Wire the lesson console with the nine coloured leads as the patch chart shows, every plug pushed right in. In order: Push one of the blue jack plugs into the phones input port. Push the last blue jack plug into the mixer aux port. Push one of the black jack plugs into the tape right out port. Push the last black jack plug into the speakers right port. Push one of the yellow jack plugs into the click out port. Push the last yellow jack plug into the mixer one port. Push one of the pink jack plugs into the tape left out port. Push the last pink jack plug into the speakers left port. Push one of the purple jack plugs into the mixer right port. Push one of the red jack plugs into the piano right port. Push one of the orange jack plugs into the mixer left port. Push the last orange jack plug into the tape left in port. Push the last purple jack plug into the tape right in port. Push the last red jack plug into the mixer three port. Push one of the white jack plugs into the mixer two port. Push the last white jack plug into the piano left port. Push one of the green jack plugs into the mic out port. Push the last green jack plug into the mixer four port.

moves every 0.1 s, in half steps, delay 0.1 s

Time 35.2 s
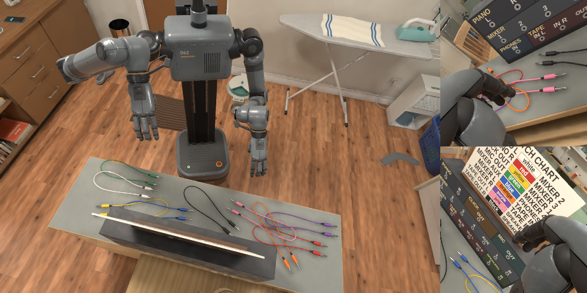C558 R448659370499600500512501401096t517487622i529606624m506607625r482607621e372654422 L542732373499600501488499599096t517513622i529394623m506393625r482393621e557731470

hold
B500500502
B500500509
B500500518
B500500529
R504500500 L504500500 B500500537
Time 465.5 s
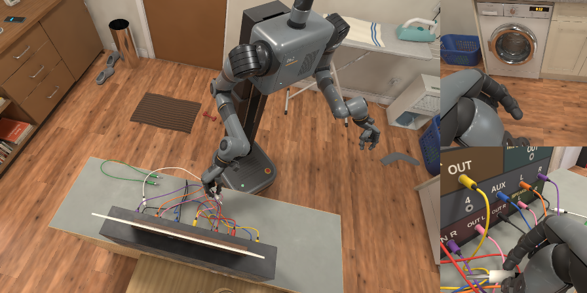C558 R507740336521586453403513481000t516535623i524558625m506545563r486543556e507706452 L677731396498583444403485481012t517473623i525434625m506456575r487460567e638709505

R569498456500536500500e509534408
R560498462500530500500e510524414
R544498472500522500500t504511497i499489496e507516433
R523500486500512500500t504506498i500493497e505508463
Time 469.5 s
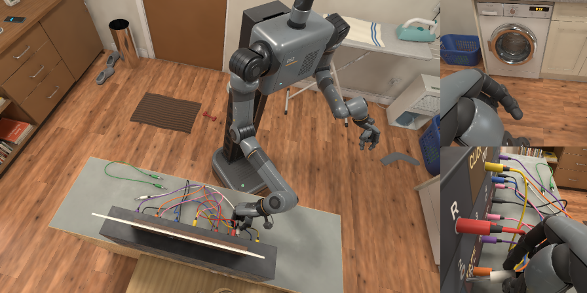C558 R528743306488589455413512547000t514535623i525559624m506545564r486543556e530711400 L678731396498583444403485481012t517473623i525434625m506456575r487460567e638709505

R503500514m500500501r500500501
hold
hold
hold
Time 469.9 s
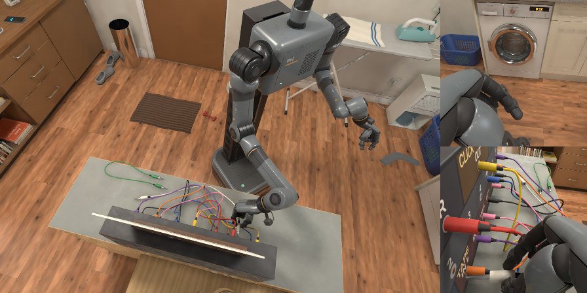C558 R528743307488589455413512547001t515535623i525559624m506545565r486543557e530711401 L678731396498583444403485481012t517473623i525434625m506456575r487460567e638709505

R499498494497510501500
R500496488494518501500
R501496484496516502500
R499498483497510501500
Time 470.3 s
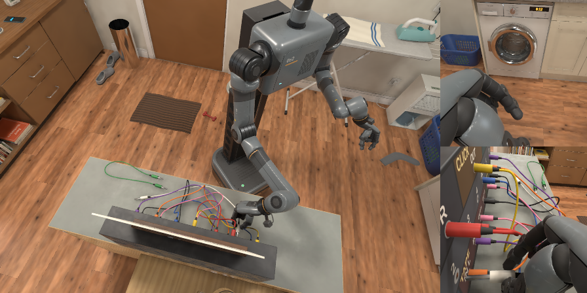C558 R528742305483587455417513555001t515535623i525559624m506545565r486543557e533710398 L677731396498583444403485481012t517473623i525434625m506456575r487460567e638709505

R495498485
R496498488
hold
Rt503507498
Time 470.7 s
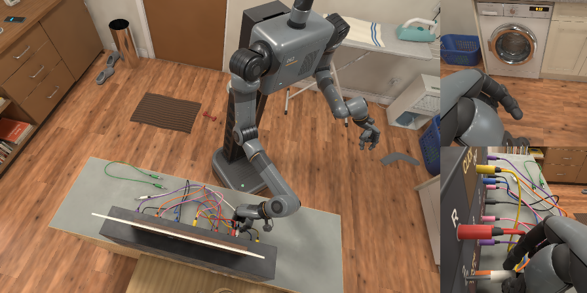C558 R528742303482587455418513556000t515535623i525559624m506545565r486543557e533709396 L677731396498583444403485481012t517473623i525434625m506456575r487460567e638709505

Rt503508498i499492498
Rt503509497i499490497m500500499
Rt503511497i499488496r500500499
R501500506t503513496i499486495
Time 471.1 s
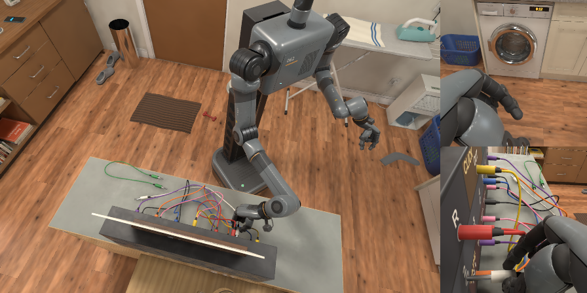C558 R528742303482587454418513556000t515536623i525559625m506545564r486543557e533709396 L678731396498583444403485481012t517473623i525434625m506456575r487460567e638709505

R504500512i499486494
R505500518t503512497i499488496
R504500519t503507498i499492497
R503498514t504506499i500494498
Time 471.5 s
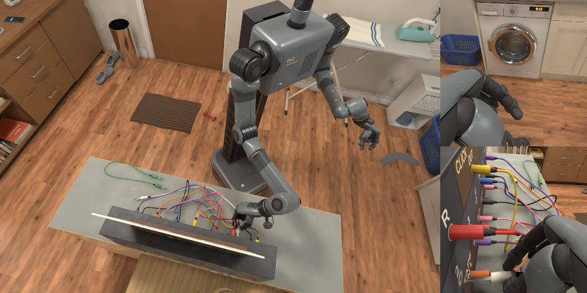C558 R528742306483587454418513556000t514536623i524558625m506545564r486543556e533710399 L678731396498583444403485481012t517473623i525434625m506456575r487460567e638709505

Rm500500501r500500501
Rt503506498
R498502499t502507498
hold
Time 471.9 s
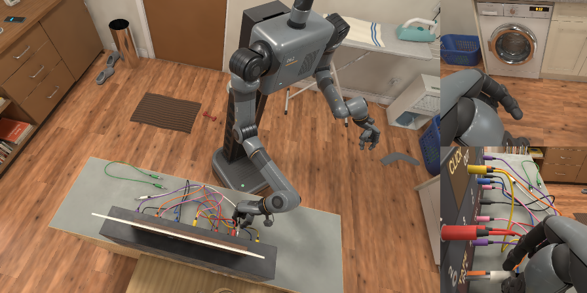C558 R528742307483587454418513556000t515535623i524558625m506545565r486543557e533711399 L677731396498583444403485481012t517473623i525434625m506456575r487460567e638709505

R498502496
R495506492
R494506487
R494504484
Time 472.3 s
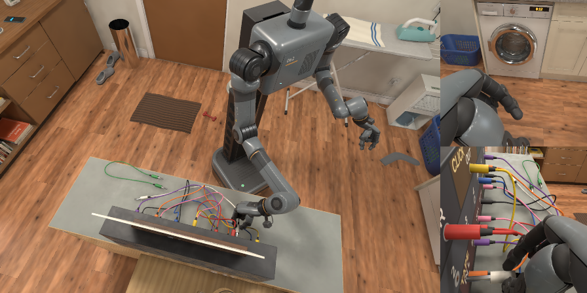C558 R528743306482587454418513556000t515535623i524558625m506545565r486543557e533710399 L678731396498583444403485481012t517473623i525434625m506456575r487460567e638709505

R496500483
R498500489
hold
hold
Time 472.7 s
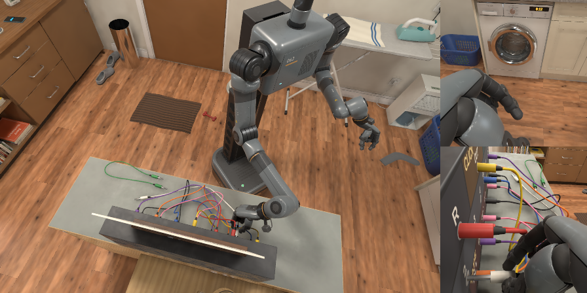C558 R527743303483587454418513556000t515535623i524558625m506545565r486543557e533709396 L677731396498583444403485481012t517473623i525434625m506456575r487460567e638709505

hold
R499500494
R498502489
R499502487
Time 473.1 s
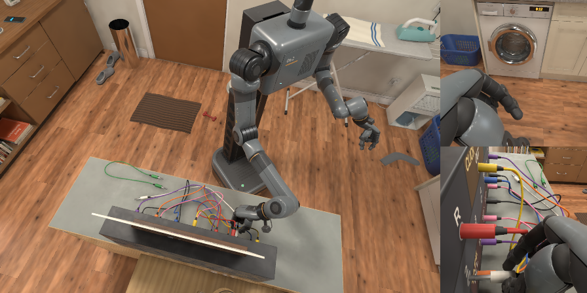C558 R527744302482587454418513556000t515535623i524558625m506545565r486543557e533709395 L677731396498583444403485481012t517473623i525434625m506456575r487460567e638709505

R499502487
Rt503507498i499492497
Rt503508498i499491497
Rt504510497i499490496m500500499
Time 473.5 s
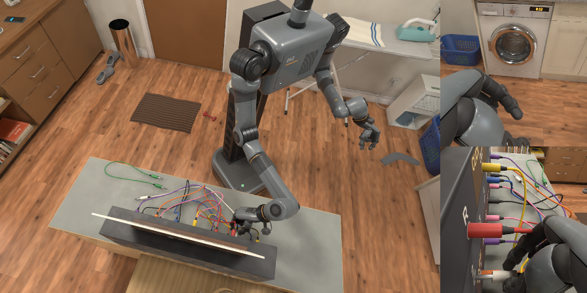C558 R526744301482587454419513557000t514536623i524558625m506545565r486543557e533709394 L678731396498583444403485481012t517473623i525434625m506456575r487460567e638709505

Rt504511497i499488496r500500499
Rt504514495i499485494
Rt504512496i499487495
R500502493t503507498i499492497m500499502r500499502
R499502490t503505499i499494498m500499504r500499503
R499500487m500499504r500499504
R498500484
